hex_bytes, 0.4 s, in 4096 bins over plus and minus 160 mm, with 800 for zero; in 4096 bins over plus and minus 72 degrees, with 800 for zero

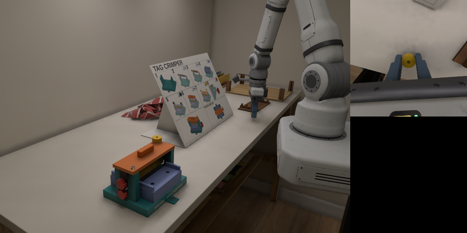R 342 406 1175, 0 100 0, 14 0 99, 26. Base. Camera 437, 1 34 94, 100 -2 0

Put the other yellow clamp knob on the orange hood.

A594846E3805802631FCC800800800
